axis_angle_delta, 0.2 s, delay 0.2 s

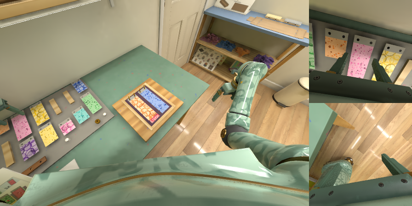R 439 -457 15, 0 0 -100, 0 -100 0, 110. L 423 683 49, 0 1 -100, 64 -77 -1, 65. Base. Camera 143 -7 532, 51 -6 -86, -11 -99 0

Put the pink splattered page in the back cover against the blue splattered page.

right position: 0.0 0.0 0.0
left position: 0.1 0.1 -1.6; rotation: -0.89 0.25 0.37 0.1
base: 0.0 0.0 0.0
